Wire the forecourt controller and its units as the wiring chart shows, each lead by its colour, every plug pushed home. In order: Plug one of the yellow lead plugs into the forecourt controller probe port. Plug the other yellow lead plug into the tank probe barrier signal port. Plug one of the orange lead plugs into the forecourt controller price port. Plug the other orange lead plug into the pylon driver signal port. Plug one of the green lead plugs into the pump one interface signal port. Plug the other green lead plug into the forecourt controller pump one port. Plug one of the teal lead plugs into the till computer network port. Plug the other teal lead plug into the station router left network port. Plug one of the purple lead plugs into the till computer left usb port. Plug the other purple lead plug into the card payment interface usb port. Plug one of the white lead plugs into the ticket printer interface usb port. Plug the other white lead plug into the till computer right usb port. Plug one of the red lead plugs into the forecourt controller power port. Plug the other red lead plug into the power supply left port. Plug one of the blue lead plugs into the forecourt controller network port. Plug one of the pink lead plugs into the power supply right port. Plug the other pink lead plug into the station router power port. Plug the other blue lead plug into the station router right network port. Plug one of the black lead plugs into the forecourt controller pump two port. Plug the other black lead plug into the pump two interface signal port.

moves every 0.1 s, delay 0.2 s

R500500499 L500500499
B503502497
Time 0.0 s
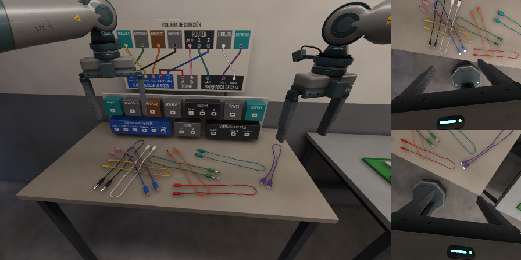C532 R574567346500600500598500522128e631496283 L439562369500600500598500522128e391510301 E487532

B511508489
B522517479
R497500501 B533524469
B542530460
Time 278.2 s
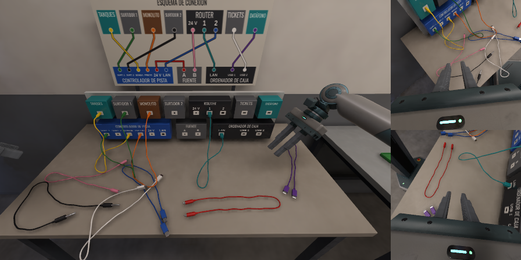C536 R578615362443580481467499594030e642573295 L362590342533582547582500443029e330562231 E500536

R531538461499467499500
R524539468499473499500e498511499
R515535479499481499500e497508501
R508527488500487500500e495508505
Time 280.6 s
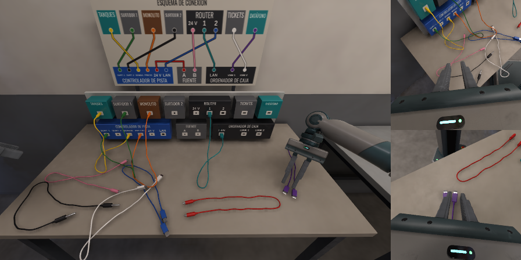C536 R590641347463582456424500565026e640582296 L362590342533582547582500443029e330562231 E500536

R500507499
R500507499
R500507499
R500508499
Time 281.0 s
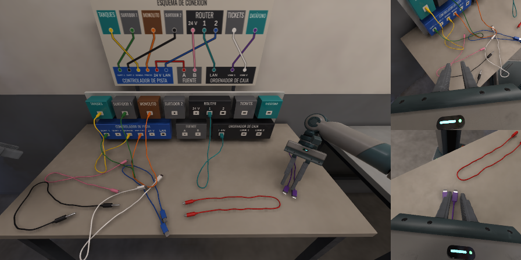C536 R590644347463582456424500565026e640583296 L362590342533582547582500443029e330562231 E500536

R500508499
R500500499
hold
hold
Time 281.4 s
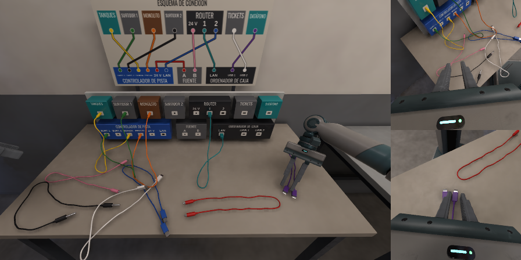C536 R590645347463582456424501565026e640584296 L362590342533582547582500443029e330562231 E500536

hold
hold
hold
R500500499501500500505
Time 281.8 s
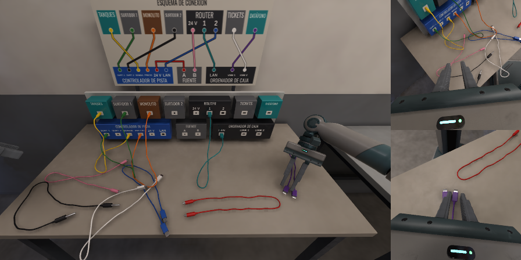C536 R590644347463582456424501565026e640584296 L362590342533582547582500443029e330562231 E500536

R500498499
R501492499
R501482500
R500469500
R500461499
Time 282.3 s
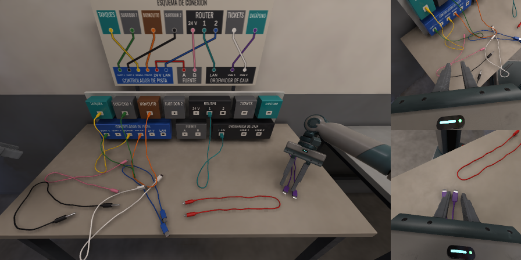C536 R590643347463582456424500565031e640583295 L362590342533582547582500443029e330562231 E500536

R500468499
hold
hold
hold
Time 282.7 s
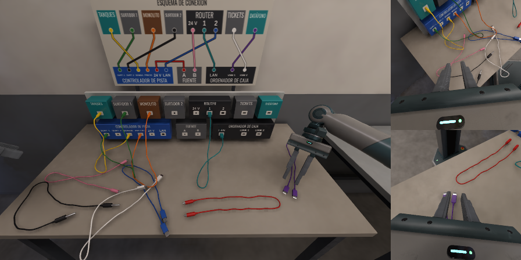C536 R590633347464583457424500565031e641579295 L362590342533582547582500443029e330562231 E500536

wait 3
R500500499
hold
hold
R503503503505500496482
R507507507510500492500
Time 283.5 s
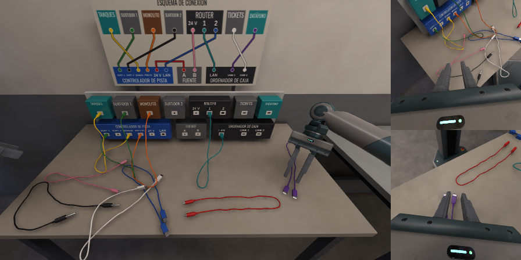C536 R590632347463582457424500565031e641579296 L362590342533582547582500443029e330562231 E500536

R512510511516500488500
R514511513518500485500
R513510512517500486500
R510511510513500489500
